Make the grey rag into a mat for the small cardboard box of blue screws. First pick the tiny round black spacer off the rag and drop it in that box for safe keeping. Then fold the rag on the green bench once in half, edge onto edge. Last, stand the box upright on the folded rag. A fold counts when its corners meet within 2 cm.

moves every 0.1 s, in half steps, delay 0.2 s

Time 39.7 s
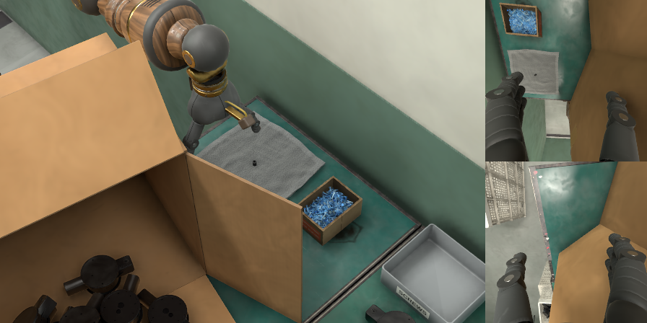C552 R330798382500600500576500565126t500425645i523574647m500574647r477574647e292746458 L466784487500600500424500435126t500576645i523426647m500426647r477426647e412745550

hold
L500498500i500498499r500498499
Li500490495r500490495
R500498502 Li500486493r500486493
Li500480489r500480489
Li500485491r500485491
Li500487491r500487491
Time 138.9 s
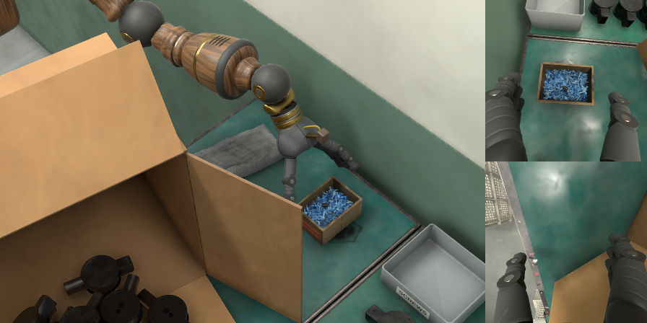C552 R330837382500600500576500565126t500425645i523574647m500574647r477574647e292785458 L514831494538581455424500435126t500579643i523423645m500423645r477422645e425789574

L511530487
L513530487
L513532487
L511528489
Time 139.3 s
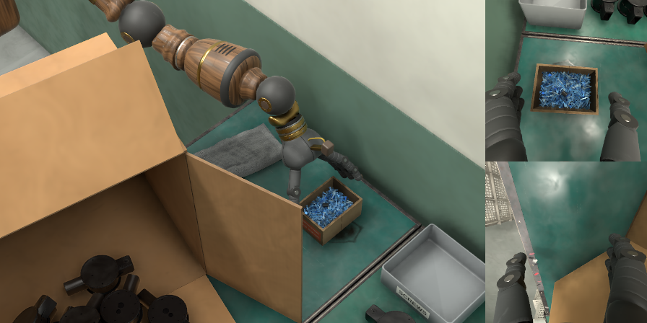C552 R330837382500600500576500565126t500425645i523574647m500574647r477574647e292785458 L517837491538581455424500435126t500579643i523423645m500423645r477422645e426786570

L507520490
L502510494
hold
hold
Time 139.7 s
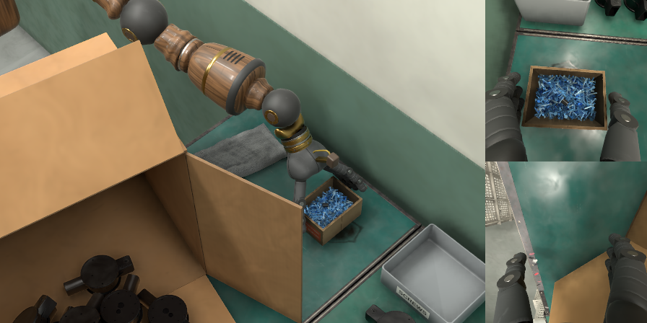C552 R330837382500600500576500565126t500425645i523574647m500574647r477574647e292785458 L519843489538581455424500435126t500579643i523423645m500423645r477422645e428779565

Lt500494502i500503502m500504502r500504502
Lt500486502i500511502m500512502r500512502
Lt500487502
Li500512500m500512500r500497499
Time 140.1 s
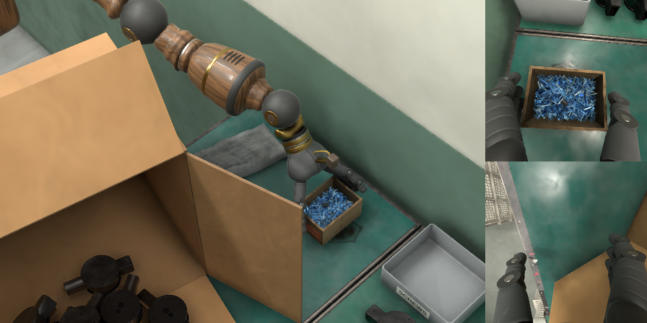C552 R330837382500600500576500565126t500425645i523574647m500574647r477574647e292785458 L519843489538581455424500435126t500577644i523424645m500424645r477424645e429778564

Lt500492500i500511500m500511500
Lt500498501i500499500m500499500r500502501
Lt500493503i500503502m500503502r500514503
Lt500480505i500510503m500510503r500520504
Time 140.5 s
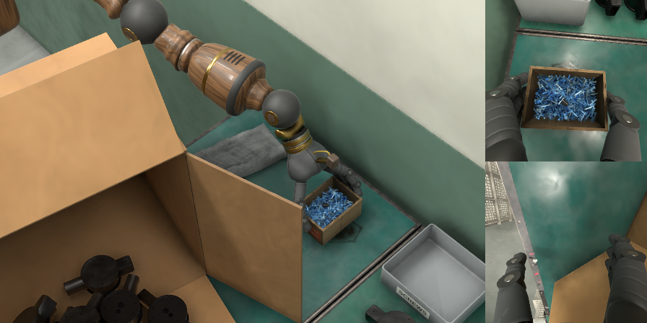C552 R330837382500600500576500565126t500425645i523574647m500574647r477574647e292785458 L519843489538581455424500435110t500566645i523437646m500437646r477425645e429778564

L500496502t500469504i500516503m500516503r500518503
L496486506r500512502
L493472510t500469502i500517502m500517502r500512502
L491460512t500471501
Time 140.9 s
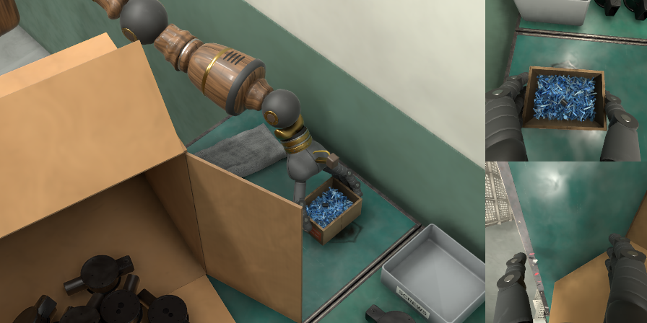C552 R330837382500600500576500565126t500425645i523574647m500574647r477574647e292785458 L519843489538581455424499435108t500563647i523437648m500437648r477436647e428778564

L491456510
L492472506
hold
hold
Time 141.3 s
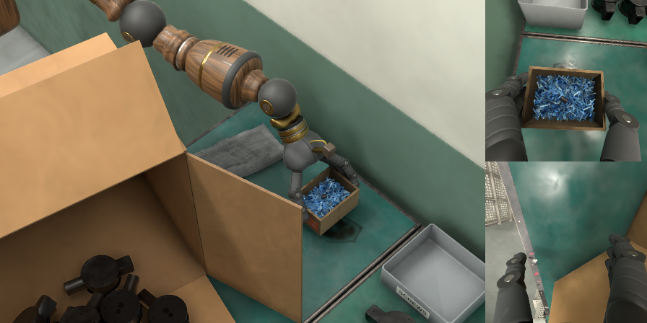C552 R330836382500600500576500565126t500425645i523574647m500574647r477574647e292785458 L517837491538581455424500435107t500562647i523437648m500437647r477436647e426784569

hold
L487490511
L473486524500504500500
L456484541500506500500
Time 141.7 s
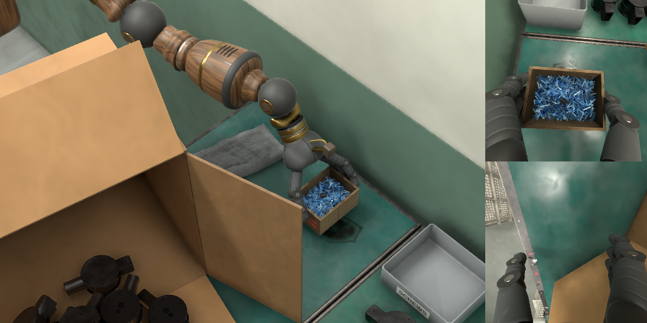C552 R330837382500600500576500565126t500425645i523574647m500574647r477574647e292785458 L517837491538581455424500435107t500562646i523437648m500437647r477436647e426785569

L443476551500508498500
L430478560500510500500
L424478564500512500500
L420484567500514500500
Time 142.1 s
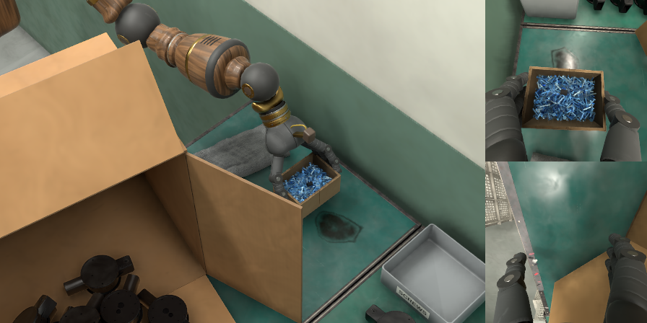C552 R330837382500600500576500565126t500425645i523574647m500574647r477574647e292785458 L506834500536581454421500438107t500562646i523437648m500437647r477436647e421796581

L420488567500512500500
L420492567500512502500
L420494565500512502500
L426498564500512500500
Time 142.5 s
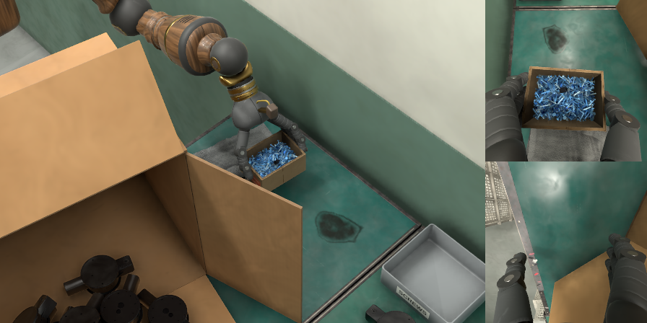C552 R330837382500600500576500565126t500425645i523574647m500574647r477574647e292785458 L489831515532581451416501446107t500562646i523437648m500437647r477436647e414806602

L435500558500512500500
L452506541500508502500
L471514524500504502500
L485522513500502500500
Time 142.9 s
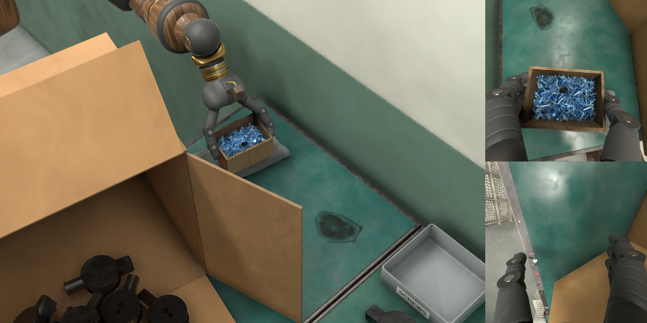C552 R330836382500600500576500565126t500425645i523574647m500574647r477574647e292785458 L473832528528581448412500453107t500562646i523437648m500438647r477436647e410807624

L494526506
L498524504
L498520504
L498510502
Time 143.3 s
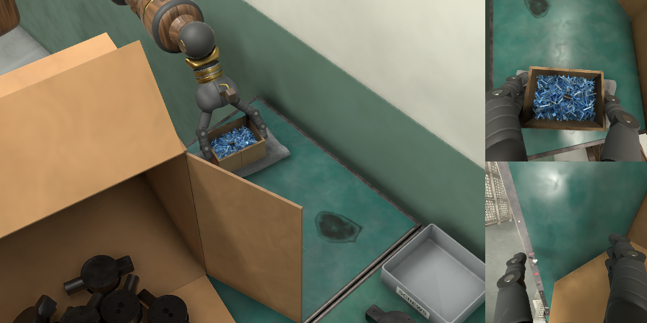C552 R330837382500600500576500565126t500425645i523574647m500574647r477574647e292785458 L470837530527581448411500454107t500562646i523437648m500437647r477436647e407807630

hold
hold
hold
L500500500t500483502i500511501m500511501r500507501
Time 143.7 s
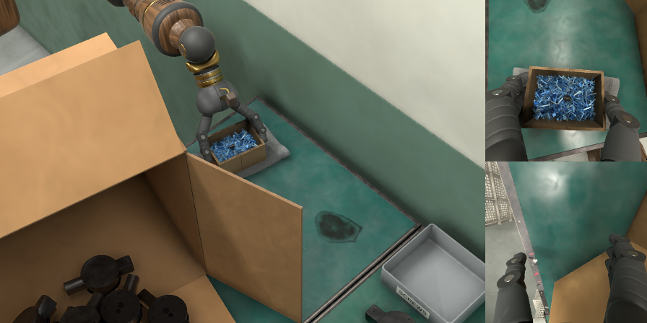C552 R330837382500600500576500565126t500425645i523574647m500574647r477574647e292785458 L470840530527581448411500454107t500562646i523437648m500437647r477436647e405808630

Lt500497500i500502500m500502500r500501500
Lt500501500i500499500m500499500r500499500
Lt500502501i500498501m500498501r500498501
Lt500502501i500497501m500497501r500497501
